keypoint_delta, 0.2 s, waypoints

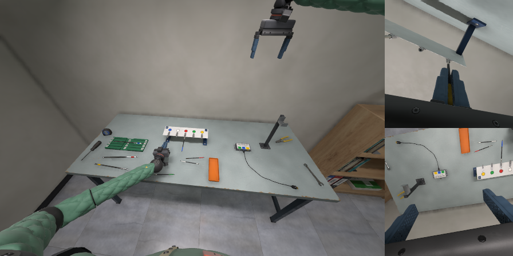R 328 139 639, 0 100 0, -100 0 4, 110. L -211 762 665, 12 9 99, -97 20 11, 5. Camera 881, 0 67 74, 100 0 0

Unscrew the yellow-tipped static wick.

R500500500501501501501501501 L497502501500510499513484498
